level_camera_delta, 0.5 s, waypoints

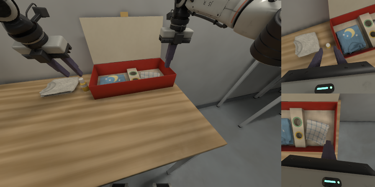R 144 232 480, -4 100 8, 99 3 11, 0. L -305 223 373, -3 90 42, 100 0 7, 47. Base. Head 0 43. Camera 1169, 0 68 73, 100 0 0

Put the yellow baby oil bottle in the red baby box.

R543472497500496501524 L500500500
